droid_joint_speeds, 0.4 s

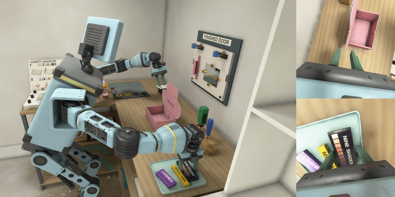R joints 113 52 -87 67 87 -86 -80, 599 -449 839, -1 0 -100, 100 9 -1, 68. L joints 121 39 -69 79 99 -85 -43, 630 187 1040, 19 -46 -87, -98 -13 -15, 29. Torso joints 367. Base. Camera 236 -1100 1549, 20 88 -43, 98 -20 4

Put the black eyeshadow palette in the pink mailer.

[0.00, 0.00, 0.00, 0.00, 0.00, 0.00, -0.02, 0.41, 0.00, 0.00, 0.00, 0.00, 0.00, 0.00, 0.00, 0.73, 0.000, 0.000, 0.000, 0.000]
